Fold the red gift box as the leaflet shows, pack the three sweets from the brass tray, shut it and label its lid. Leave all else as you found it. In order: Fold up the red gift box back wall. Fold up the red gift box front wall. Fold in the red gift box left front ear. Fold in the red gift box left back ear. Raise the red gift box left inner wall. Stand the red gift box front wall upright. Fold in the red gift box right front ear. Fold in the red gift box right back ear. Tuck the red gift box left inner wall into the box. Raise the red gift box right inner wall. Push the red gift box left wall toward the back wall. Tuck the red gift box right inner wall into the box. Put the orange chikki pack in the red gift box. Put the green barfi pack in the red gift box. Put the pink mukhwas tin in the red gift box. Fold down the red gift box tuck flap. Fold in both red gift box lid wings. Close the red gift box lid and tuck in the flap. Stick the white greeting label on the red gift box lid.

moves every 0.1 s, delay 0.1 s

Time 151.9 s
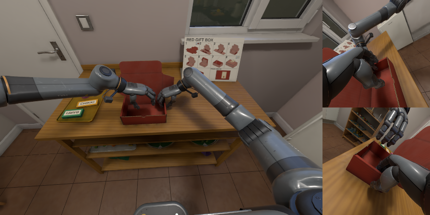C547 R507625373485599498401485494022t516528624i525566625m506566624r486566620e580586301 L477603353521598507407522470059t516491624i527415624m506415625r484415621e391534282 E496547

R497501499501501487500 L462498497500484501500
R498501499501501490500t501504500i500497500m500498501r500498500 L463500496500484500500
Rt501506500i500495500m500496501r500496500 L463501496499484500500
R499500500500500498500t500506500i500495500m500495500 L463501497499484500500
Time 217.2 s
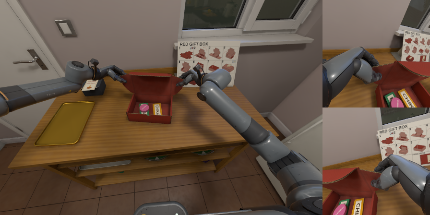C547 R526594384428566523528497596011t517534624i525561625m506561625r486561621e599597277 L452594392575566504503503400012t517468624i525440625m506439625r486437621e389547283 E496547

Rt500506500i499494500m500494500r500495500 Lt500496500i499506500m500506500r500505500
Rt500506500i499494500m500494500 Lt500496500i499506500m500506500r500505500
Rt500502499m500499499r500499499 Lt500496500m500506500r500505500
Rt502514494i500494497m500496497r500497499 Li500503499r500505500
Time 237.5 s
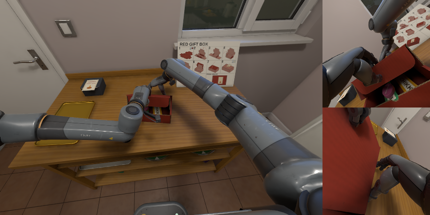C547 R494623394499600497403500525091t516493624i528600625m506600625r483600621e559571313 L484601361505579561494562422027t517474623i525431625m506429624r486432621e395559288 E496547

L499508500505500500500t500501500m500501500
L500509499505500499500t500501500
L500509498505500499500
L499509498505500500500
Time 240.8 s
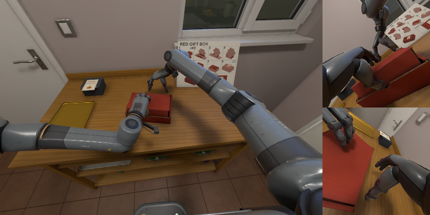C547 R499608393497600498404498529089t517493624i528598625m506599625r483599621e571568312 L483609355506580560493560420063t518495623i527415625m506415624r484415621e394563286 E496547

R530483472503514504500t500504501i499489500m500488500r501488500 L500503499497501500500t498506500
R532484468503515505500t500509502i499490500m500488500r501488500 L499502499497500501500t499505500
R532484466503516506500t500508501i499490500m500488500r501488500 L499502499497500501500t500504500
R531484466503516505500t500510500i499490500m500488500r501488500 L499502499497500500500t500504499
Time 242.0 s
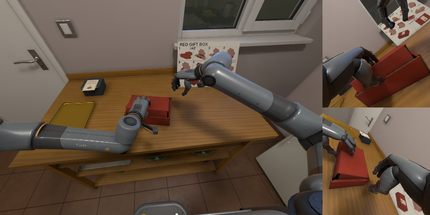C547 R523594370487598512426482564030t517520624i525566625m506566625r486567621e610571287 L483614352506586551491551415045t515475620i527413625m506413624r484415621e392562286 E496547

Rt500504500i500500499m500500499 L498529500t503528503
Rt500505499i500498499m500499499 Lt504533503i500504500m500504500
Rt500501501i500503501m500501501 Lt504538503
Rt500501500m500501501 Lt505542502i499506499m500506500
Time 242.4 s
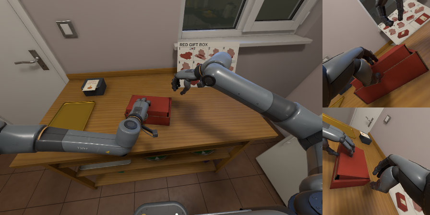C547 R523594370487598512426482564021t517527623i525564624m506565624r486566621e609571288 L483615352506585552490552415041t516470618i527412625m506411624r484414621e392563286 E496547

L500503504499500500500t506544501i499507499m500507500
Lt507547500i499507500m500507500
R500502503 L500510503500500499500t507539498i500502501m500502500
Lt508529497i500498501m500498500
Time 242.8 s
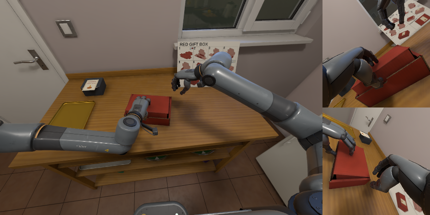C547 R523594370487598512426482564022t517528624i525566625m506566625r486566621e610571287 L483611352505585552490553415052t516487622i527418624m506418625r484414621e392562285 E496547

Lt508523497i500497500
Lt497491502m500498500
Lt493483504i500498500
R499499499 Lt494484503
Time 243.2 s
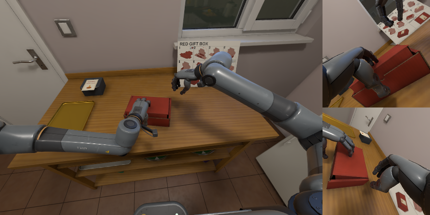C547 R524594369487598512426482564022t517528624i525566625m506566625r486566621e610571286 L482615351505585552490552415074t521506622i527416625m506415624r484414621e392563284 E496547

R499500500 Lt497489501
L500500500
Lt500501500i500496500m500496500r500496500
L501502499t500503500i500495500
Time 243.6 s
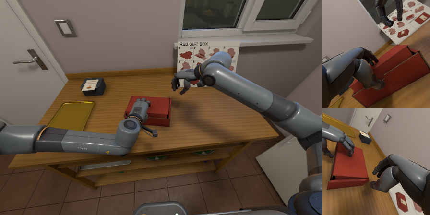C547 R523594369487598512426482564022t517528624i525566625m506566625r486566621e609571286 L482615351506585552490552415062t517493624i527414625m506414625r484414621e392563284 E496547

L501505497499499499500
L501507496i500499500
L501510497i500501500
L501511498i500502500m500502500
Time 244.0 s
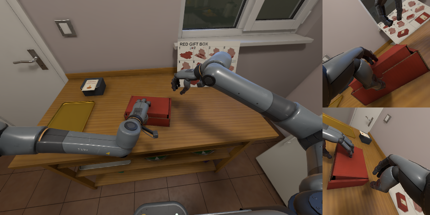C547 R523594370487598512426482564022t517528624i525566625m506566625r486566621e609571286 L483617350506586551492552415070t517496624i528409625m506409624r484411621e393566284 E496547

L501510498i500503500e502501502
R501500500 L500509498m500503500e503501502
L500508499
L500506499m500504500
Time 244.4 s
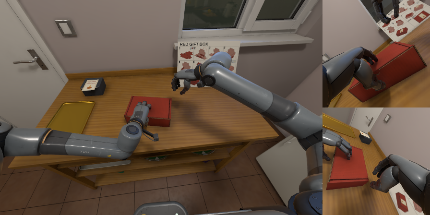C547 R523594369487598512426482564022t517528624i525566625m506566625r486566621e609571286 L483621349506586551492552415069t517496624i527411625m506409624r484411621e393567285 E496547

Li500502500
Lm500505500
hold
Lm500506500
L500504500
L500505500m500507500
hold
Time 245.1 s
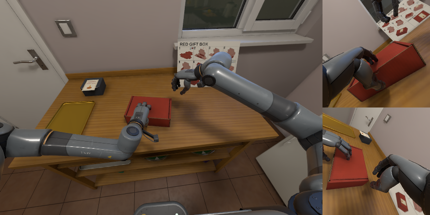C547 R524594370487598512426482564022t517528624i525566625m506566625r486566621e610571286 L483622350506585552492553415069t517496624i527411625m506409624r484411621e394567285 E496547

Li500503500
Lm500508500
Lm500508501
Li500502501
L499496498m500509501
L498485497m500509500
L494474497
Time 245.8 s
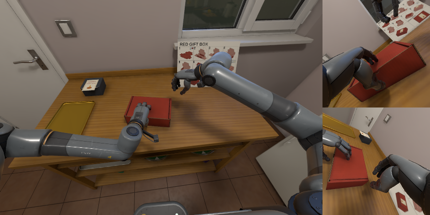C547 R523594369487598512426482564022t517528624i525566625m506566625r486566621e610571286 L483620349506585552492552415065t517496624i527413625m506415625r484411621e393566284 E496547

L489467497t500498500i500499499m500504499r500502500e489478492
L477469500t500493500i500504499m500507500r501507500e482472483
R499500499 L463474505t500488500i499510500m500511500r501512500e475471470
L455478508t500488500i499512500m500505500r501512500e474469462
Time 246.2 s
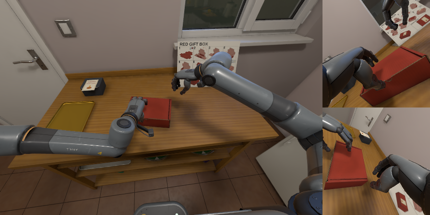C547 R523594370487598512426482564022t517528624i525566625m506566625r486566621e609571286 L475607349506586551492551415056t517492624i527415625m506422625r484415621e384555276 E496547

R499500500 L452479508t500489500i499512500m500505500r501511500e478468459
L452479508t500499500i500501500r501506500
R501500500 L454480508t501488498i500506499m500506499r500504500
L463484507500499500500t500499500i500502500m500501500
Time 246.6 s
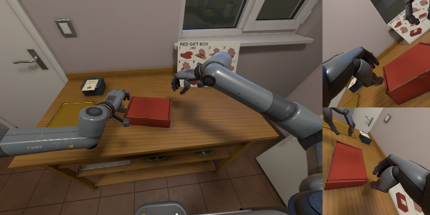C547 R523594369487598512426482564022t517528624i525566625m506566625r486566621e610571286 L454598352506586551491551415038t517482624i526426625m506429625r485427621e376542258 E496547

L472489506t500499500i500502500
L484494504t500501500i500500501m500498500
L494498501t500499500i500501500
Li500501500
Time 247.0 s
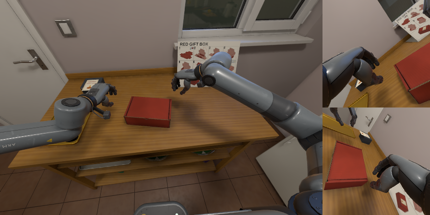C547 R523594370487598512426482564022t517528624i525566625m506566625r486566621e610571286 L444594354505586551492551414032t517478623i526428625m506430624r485429621e375538251 E496547

hold
hold
L500501500
L497505501498501501500
L493511503494502502500
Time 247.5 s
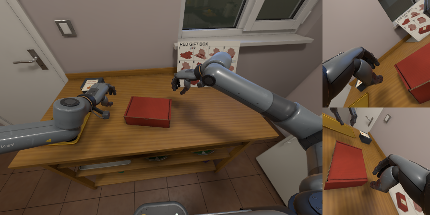C547 R523594370487598512426482564022t517528624i525566625m506566625r486566621e610571286 L444594354505586551492551414031t517477623i526429625m506429624r485429621e375538251 E496547

L489516504492503503500
L486521504490503503500
L483524504488505503500
L481524505487507502500
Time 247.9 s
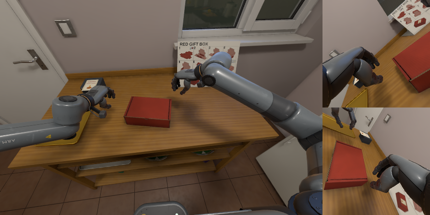C547 R523594370487598512426482564022t517528624i525566625m506566625r486566621e609571286 L438602356503592538486538409031t517477623i526429625m506429624r485429621e375538252 E496547

L480524505488508500500e500503502
L479522505490509498500e499504500
L479518507493509496500e500503502
L479512510497509494500e500501502
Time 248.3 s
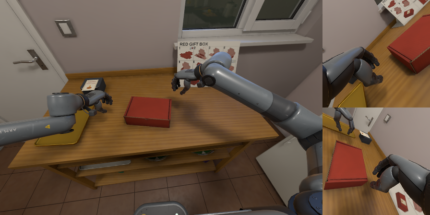C547 R523594370487598512426482564022t517528624i525566625m506566625r486566621e610571286 L430613358508597521473523406031t517477623i526429625m506429624r485429621e375539253 E496547

L478508513501508493500e500501502
L475502516505506493500e500502502
L472497519509504493500
L469493521513501493500e500503502
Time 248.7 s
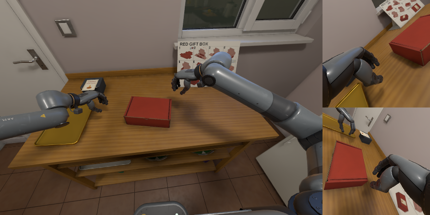C547 R523594370487598512426482564022t517528624i525566625m506566625r486566621e610571286 L420615364521595523466529411031t517477623i526429625m506429624r485429621e376539255 E496547

L466489522515498495500e500504502
L463489521516495497500e500504502
L463487520516493499500e500503501
L464488517515492500500e500502501
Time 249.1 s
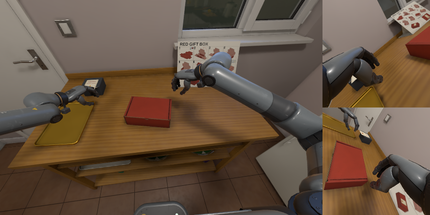C547 R523594370487598512426482564022t517528624i525566625m506566625r486566621e610571286 L405610375526585545472551419031t517477623i526429625m506429624r485429621e376541256 E496547

L466489514513492501500e501499502
L471491510510492502500
L478493507507493502500
L486495504505496501500
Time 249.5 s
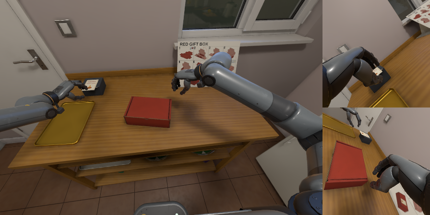C547 R523594369487598512426482564022t517528624i525566625m506566625r486566621e610571286 L392606381519576562480565426031t517477623i526429625m506429624r485429621e376541257 E496547

L494498501502498501500
L499500500
hold
hold
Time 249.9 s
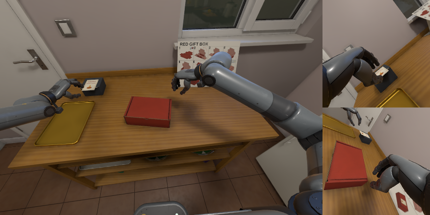C547 R523594370487598512426482564022t517528624i525566625m506566625r486566621e610571286 L389605382516574565482567428031t517477623i526429625m506429624r485429621e376541257 E496547

L499509506503500499500
L498520514506500498500
L497529524509500498500
L496531531510500498500
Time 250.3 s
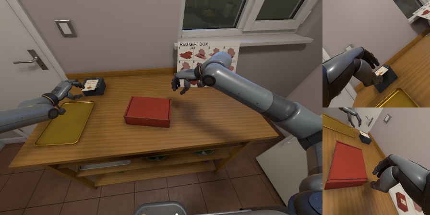C547 R523594370487598512426482564022t517528624i525566625m506566625r486566621e609571286 L388610386518570569483571432031t517477623i526429625m506429624r485429621e378549265 E496547

L497522530506500499500
L497508527
L498499522
L499499516
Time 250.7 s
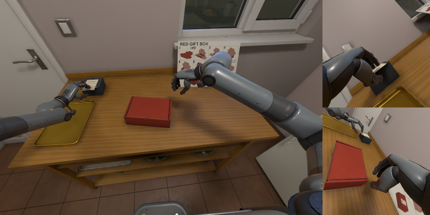C547 R524594369487598512426482564022t517528624i525566625m506566625r486566621e610571286 L387617399519565574484576438031t517477623i526429625m506429624r485429621e385559275 E496547

L499500509
L499500504
hold
Lt500498500i500503500m500502500r500503500
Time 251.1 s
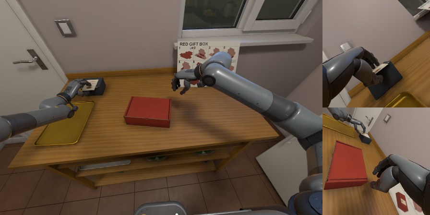C547 R523594369487598512426482564022t517528624i525566625m506566625r486566621e610571286 L387617403519565574484576437031t517477623i526429625m506429624r485429621e386561278 E496547

Lt500496500i499506500m500504500r500505500
L500500499m500504500
Lt500497500i499506499m500504500r500505500e501496503
Lt500497500i499506499m500504500r500505500
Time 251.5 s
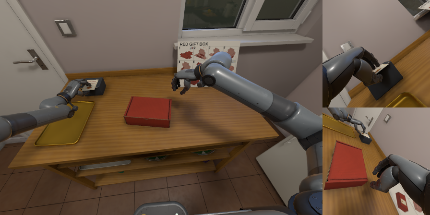C547 R523594370487598512426482564022t517528624i525566625m506566625r486566621e610571286 L387617402519565574484576437023t517474623i525435625m506433624r486433621e386560278 E496547

Lt500497500i500505500m500504500r500505500
Lt500497500m500504500r500505500
Lt500497500i500504500m500504500r500505500
Lt500496500i500505500m500504500r500505500
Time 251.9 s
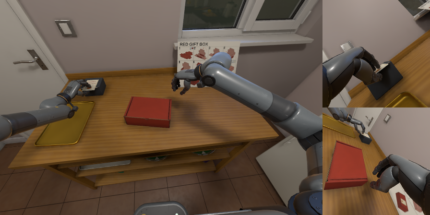C547 R523594370487598512426482564022t517528624i525566625m506566625r486566621e609571286 L387618402519564574484576438015t517471623i525440625m506438624r486440621e387560278 E496547

Lt500496500i500505500m500505500r500505500
Lt500496500i500505500m500505500r500505500
Lt500496500i500500499m500505500r500505500
Lt500497500i500499499m500499500
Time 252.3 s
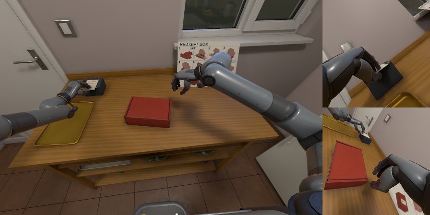C547 R523594370487598512426482564022t517528624i525566625m506566625r486566621e609571286 L387617402519564574484577438008t517468624i524444625m506443625r487446621e386560278 E496547

Lt500496499i500504499m500501499r500503500
Lt500494498i499506499m500502499
Lt500494498i499507499m500502499r500502499
Lm500502499r500503499
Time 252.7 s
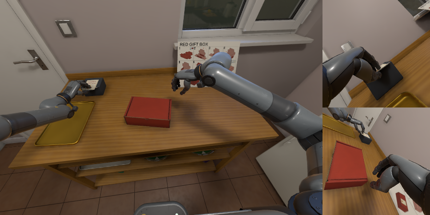C547 R523594370487598512426482564022t517528624i525566625m506566625r486566621e609571286 L387617403519564574484577438004t517465623i524445625m506444624r487448622e386560278 E496547

hold
Lr500502499
Lt501495499i500506498r500502499
L500501501t501494499m500501500
L500499501t501493498i499507497
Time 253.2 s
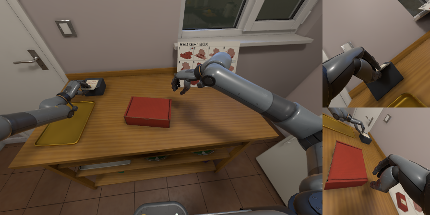C547 R523594370487598512426482564022t517528624i525566625m506566625r486566621e609571286 L386617403519564574484577438003t517465623i524445625m506445624r487449621e386560278 E496547

L500496499t501492498i499508497m500502500
L501494497i499509497
L501488492
L502480487i499509497m500502499
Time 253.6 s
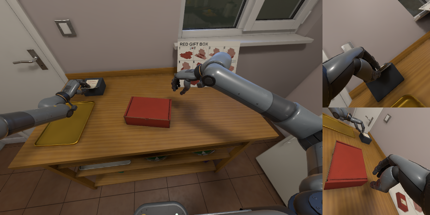C547 R523595369487598512426482564022t517528624i525566625m506566625r486566621e610571286 L387615401519565574484576437000t517461622i524447625m506446624r487451620e384557275 E496547

L501470482m500503499
L501466481t501494499
R499500500 L501470484
L502479489t501494498m500503499
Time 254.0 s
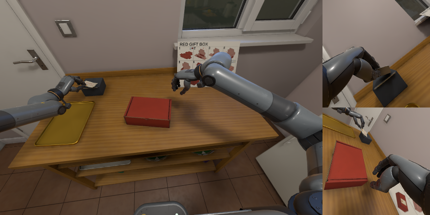C547 R523594370487598512426482564022t517528624i525566625m506566625r486566621e609571286 L387602394518564574484577438000t517461623i524449624m506446624r487451620e378547265 E496547

R501500500 L502490495t501493498m500504498
L501497499
hold
hold
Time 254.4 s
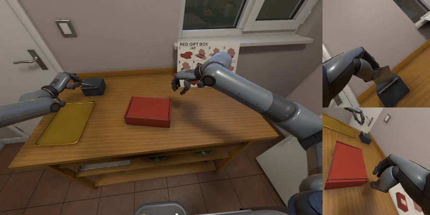C547 R524594369487598512426482564022t517528624i525566625m506566625r486566621e610571286 L388598392519564574484576438000t517461623i524449624m506447624r487451620e378545263 E496547

R503502499499498499500t500503500i500497500m500497500r500497500 L504491496
R506503498498495497500t500506499i500496499m500498499 L510482493501500499500
R508503497497492495500t500502500i500498500m500497500 L521481501502501499500
R508504496496489494500t500506499i500496499m500498499 L533487512503501499500
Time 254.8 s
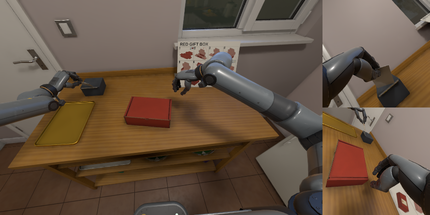C547 R525595369489599509422486561016t517531623i525563624m506564624r486564621e610570287 L391593391519563575484577439000t517461623i524449624m506447624r487451620e377543261 E496547

R507504498495488494500t501512497i499493498m500496499 L541492519504501498500e507501518
R506505499495489494500t500499500i500501500m500500501 L545494521505502497500e509503522
R507504498497492495500m500501501 L548494516505502497500e509503520
R507502497498494497500 L549493508505502496500e508503517
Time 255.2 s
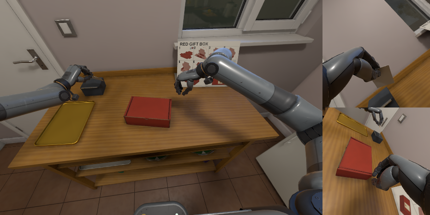C547 R529597367497600501412497547009t517536622i525560624m506562625r486563621e608568289 L409589398523558578486582444000t517461623i524449624m506447624r487451620e381544269 E496547

R505501497499497498500 L550492499505502496500e506502512
L550493492505502495500e505500509
L548495485504502495500
L546496480503502495500
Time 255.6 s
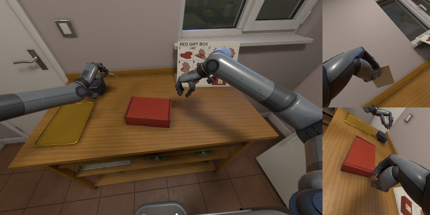C547 R530598367500600500410500544015t517531623i525563624m506563625r486563621e608567290 L432585397529550582490586451000t517461623i524449624m506447624r487451620e383543273 E496547

R499499500 L543497474503501495500
R500500499 L542499470502501495500
L541501468501501495500t502494498i499507498m500505498
R500500500 L540503467501501495500
